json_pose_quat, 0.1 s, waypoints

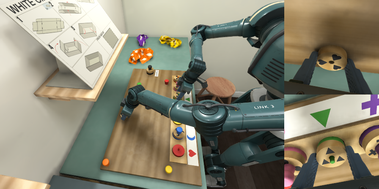R 397 -82 52, 28 1 -96, 2 100 1, 50. L 681 76 37, 41 -8 -91, 17 99 -1, 49. Base. Camera 482 496 658, 15 -67 -73, -99 -16 -6
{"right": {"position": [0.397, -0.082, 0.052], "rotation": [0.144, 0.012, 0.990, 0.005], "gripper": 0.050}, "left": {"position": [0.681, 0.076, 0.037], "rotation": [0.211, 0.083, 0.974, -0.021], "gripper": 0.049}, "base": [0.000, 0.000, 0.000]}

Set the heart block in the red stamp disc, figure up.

{"right": {"position": [0.396, -0.082, 0.052], "rotation": [0.143, 0.012, 0.990, 0.005], "gripper": 0.041}, "left": {"position": [0.680, 0.076, 0.037], "rotation": [0.208, 0.083, 0.974, -0.021], "gripper": 0.039}, "base": [-0.001, 0.000, 0.000]}
